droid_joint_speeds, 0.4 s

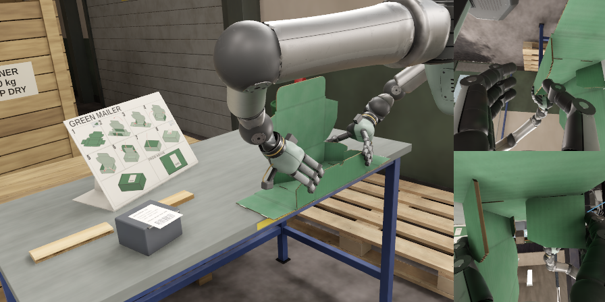R joints 74 52 -115 91 -10 38 -42, 499 -109 58, -3 89 -46, -100 -2 1, 126, tips 0 -93 133, 23 83 141, 0 85 140, -23 83 141. L joints 96 78 -123 122 -39 19 -48, 382 216 108, -1 -67 -74, 100 0 -1, 38, tips 0 29 145, 23 -27 147, 0 -27 147, -23 -28 147. Torso joints 762. Base. Camera -277 969 541, 75 -58 -33, -63 -77 -8

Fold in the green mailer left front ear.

[0.00, 0.00, 0.00, -0.01, 0.00, 0.00, 0.00, 0.00, 0.000, -0.005, -0.004, 0.000, 0.000, 0.000, 0.000, 0.000, 0.000, 0.000, 0.004, 0.000, -0.28, -0.01, -0.10, -0.01, 0.28, -0.18, -0.15, 0.69, 0.000, 0.000, 0.000, 0.000, 0.000, 0.000, 0.000, 0.000, 0.000, 0.000, 0.000, 0.000, 0.000, 0.000, 0.000, 0.000]
